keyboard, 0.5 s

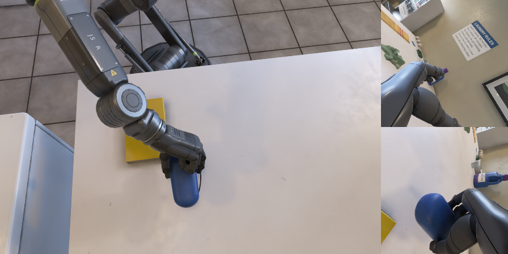R -8 569 146, 7 85 -52, 99 1 14, 40, tips 15 6 125, 16 76 125, 6 45 63, -10 42 56, -22 42 51. L 224 223 605, -11 -16 -98, -99 -5 12, 96, tips 15 12 123, 21 -106 124, 4 -106 125, -13 -107 122, -28 -104 102. Camera 639, 0 91 41, 100 0 0

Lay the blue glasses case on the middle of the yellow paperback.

R> a69 r9 w86 e1 l3 x15
